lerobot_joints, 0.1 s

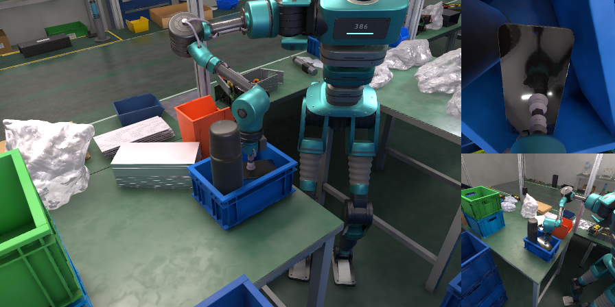R joints 109 69 -121 131 69 -67 -57, 351 -270 845, 1 0 -100, -84 -55 -1, 0. Torso joints 449. Camera 1118 -160 1447, -80 -17 -58, -17 98 -5
{"j1.pos": 108.9, "j2.pos": 69.5, "j3.pos": -121.0, "j4.pos": 131.0, "j5.pos": 68.7, "j6.pos": -67.2, "j7.pos": -57.3, "grip.pos": 0, "t1.pos": 449.1}

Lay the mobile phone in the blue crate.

{"j1.pos": 104.8, "j2.pos": 67.6, "j3.pos": -122.0, "j4.pos": 128.5, "j5.pos": 64.7, "j6.pos": -63.9, "j7.pos": -55.0, "grip.pos": 0, "t1.pos": 449.1}
